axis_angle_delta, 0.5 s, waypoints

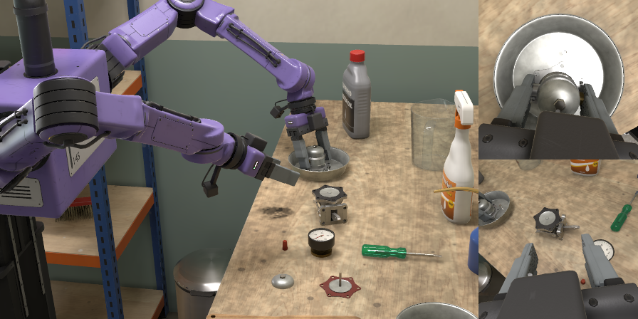R 543 4 162, 62 57 -55, 67 -74 0, 60. L 565 354 23, 26 -22 -94, -64 -77 1, 62. Camera 789 -1416 878, -21 88 -43, 98 21 -4

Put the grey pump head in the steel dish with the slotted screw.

right position: 0.0 0.0 0.0
left position: 0.0 0.0 -0.1; gripper: 7.8
